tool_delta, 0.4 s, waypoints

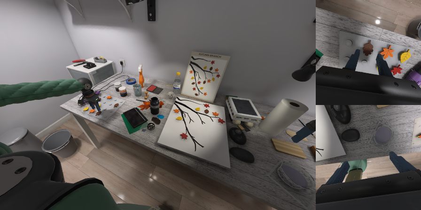R 561 357 201, 0 100 0, 93 0 -36, 110. L -469 569 615, 0 100 0, -92 0 38, 45. Base. Head 21 41. Camera 1398, 0 66 76, 100 0 0

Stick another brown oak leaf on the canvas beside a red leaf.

R500500500 L500500539500500501500 B500500500
